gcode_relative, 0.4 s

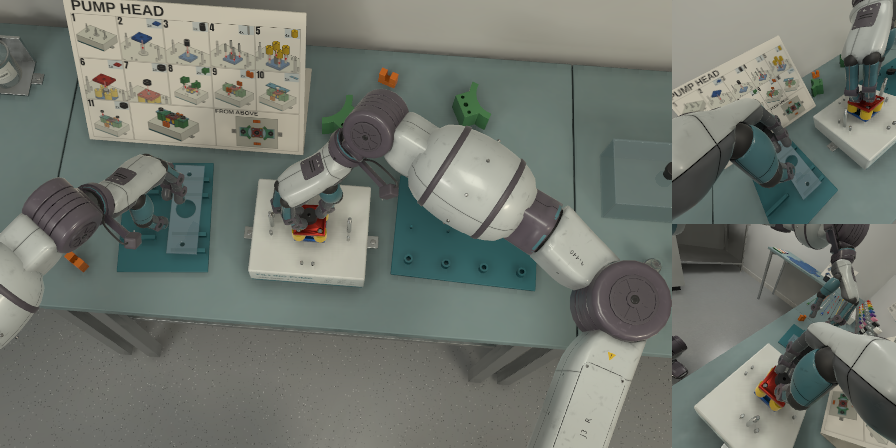R 699 93 135, -11 -3 -99, -28 96 0, 15, tips 20 39 152, 34 74 154, 9 75 155. L 682 338 155, -5 -20 -98, -97 24 0, 28, tips 22 -34 153, 34 -82 154, 9 -83 155. Base. Camera 250 21 1437, 32 2 -95, 8 -100 1

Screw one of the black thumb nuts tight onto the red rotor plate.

T1 G91 G1 X0.0 Y0.1 Z-5.9 A-0.2 B0.0 C-2.5 S0.8
T1 M100 (thumb) 1.4 0.3 0.9
T2 G91 G1 X0.0 Y0.0 Z0.0 A0.0 B0.0 C0.0 S28.3
